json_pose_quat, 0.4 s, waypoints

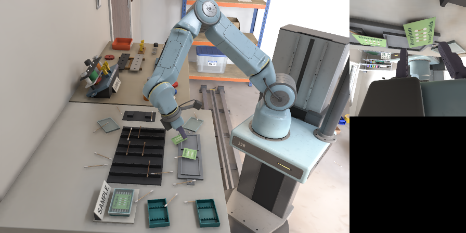R 421 -166 44, -35 30 -89, -44 -89 -13, 52. Camera 1060 328 639, -64 -54 -54, -67 74 5
{"arm": {"position": [0.421, -0.166, 0.044], "rotation": [0.112, -0.949, 0.207, 0.209], "gripper": 0.052}}

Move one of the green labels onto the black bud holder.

{"arm": {"position": [0.421, -0.165, 0.028], "rotation": [0.112, -0.949, 0.206, 0.209]}}
